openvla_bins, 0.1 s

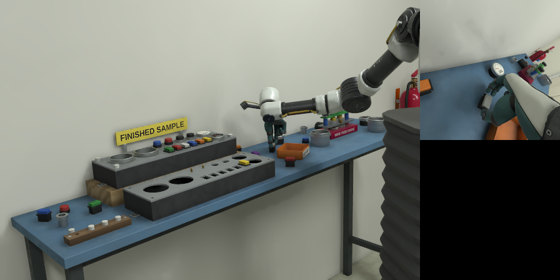R 248 12 1937, 6 97 24, 31 -25 92, 40, tips 15 20 124, 24 75 125, 6 74 125, -10 40 66, -22 39 59. Base. Camera 535, -6 -97 -24

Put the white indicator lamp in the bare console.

128 128 128 128 128 128 50 128 131 128 128 126 128 128 125 128 128 128 128 128 128 128 128 128 128
